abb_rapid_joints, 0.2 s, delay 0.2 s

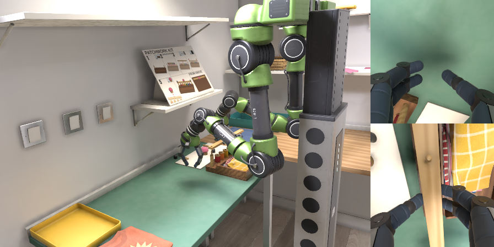R joints -24 -11 131 -14 -87 -159, 394 -103 135, -7 0 -100, -100 0 7, 19, tips 0 -18 144, 12 18 146, -12 18 146. L joints -16 -16 131 -23 -81 -147, 399 174 113, 1 0 -100, 94 35 1, 27, tips 0 23 146, 12 -21 147, -12 -22 147. Torso joints 635. Base. Camera -361 1193 670, 58 -76 -28, -80 -59 -6
T_ROB_R: MoveAbsJ [-24.4,-10.6,131.1,-14.1,-86.8,-158.9], vmax, fine, tool0;
T_ROB_R: g_MoveTo 19.2;
T_ROB_R: Set_thumb [0.0,-18.4,144.0];
T_ROB_R: Set_index [11.5,17.9,146.4];
T_ROB_R: Set_middle [-11.5,17.8,146.4];
T_ROB_L: MoveAbsJ [-16.2,-15.9,130.9,-23.1,-81.3,-146.7], vmax, fine, tool0;
T_ROB_L: g_MoveTo 27.2;
T_ROB_L: Set_thumb [0.0,22.9,145.5];
T_ROB_L: Set_index [11.5,-21.3,146.6];
T_ROB_L: Set_middle [-11.5,-21.6,146.7];
Set_torso [634.9];
Set_base [0.0,0.0,0.0];

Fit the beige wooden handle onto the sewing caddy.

T_ROB_R: MoveAbsJ [-25.4,-10.2,130.1,-15.6,-87.0,-158.2], vmax, fine, tool0;
T_ROB_R: g_MoveTo 4.5;
T_ROB_R: Set_thumb [0.0,11.6,128.4];
T_ROB_R: Set_index [11.5,-10.1,132.4];
T_ROB_R: Set_middle [-11.5,-10.1,133.7];
T_ROB_L: g_MoveTo 26.8;
T_ROB_L: Set_thumb [0.0,22.6,145.5];
T_ROB_L: Set_index [11.5,-21.0,146.6];
T_ROB_L: Set_middle [-11.5,-22.0,146.8];
Set_base [0.2,0.1,0.0];
